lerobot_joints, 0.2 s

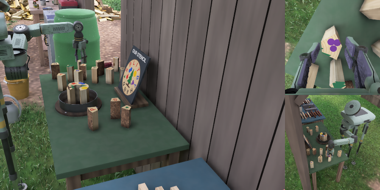R joints -84 109 85 94 70 93 -44, 654 299 114, 0 0 -100, 55 -84 0, 56. Torso joints 585. Base. Camera 232 -1570 775, 40 80 -44, 90 -43 4
{"j1.pos": -84.3, "j2.pos": 109.3, "j3.pos": 84.9, "j4.pos": 93.6, "j5.pos": 70.4, "j6.pos": 93.5, "j7.pos": -43.9, "grip.pos": 47, "t1.pos": 584.9, "forward.pos": 0.0, "left.pos": 0.0, "turn_left.pos": 0.0}

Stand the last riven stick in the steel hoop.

{"j1.pos": -84.1, "j2.pos": 109.2, "j3.pos": 85.1, "j4.pos": 93.6, "j5.pos": 70.5, "j6.pos": 93.4, "j7.pos": -43.9, "grip.pos": 29, "t1.pos": 584.9, "forward.pos": -0.1, "left.pos": 0.0, "turn_left.pos": 0.0}
